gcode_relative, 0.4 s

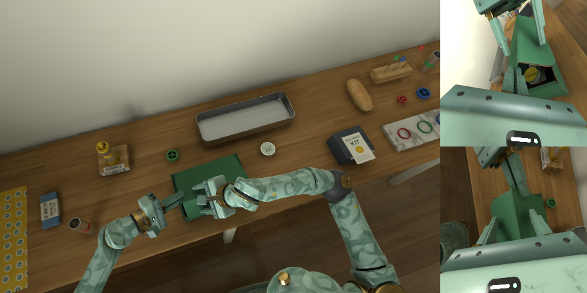R 509 167 153, 27 56 -78, 91 11 39, 65. L 533 226 147, 40 -88 -26, -53 1 -85, 4. Base. Camera 291 159 962, 42 -10 -90, -23 -97 0

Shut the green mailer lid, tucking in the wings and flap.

T1 G91 G1 X19.6 Y0.4 Z-6.5 A-0.1 B-0.7 C0.9 S64.4
T2 G91 G1 X0.0 Y0.0 Z0.0 A0.0 B0.0 C0.0 S3.2
